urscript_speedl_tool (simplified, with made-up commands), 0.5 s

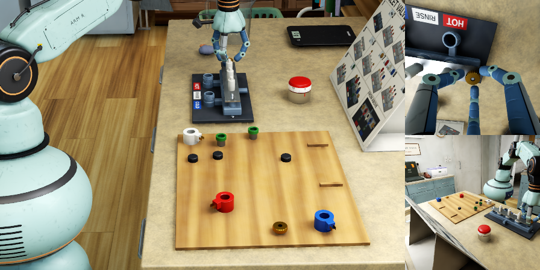R 63 762 1759, 1 100 0, 33 0 94, 35, tips 0 -25 146, 26 8 146, -19 16 146. Base. Camera 1697, -1 50 87, 100 2 0

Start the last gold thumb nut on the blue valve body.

speedl(in_tool([-0.001, 0.000, -0.029, 0.00, 0.00, 0.00]), a=5)
rq_move(189)
set_thumb([0.000, 0.003, 0.001])
set_index([-0.003, 0.002, -0.001])
set_middle([-0.002, -0.004, -0.001])
set_base([0.000, 0.000, 0.000])
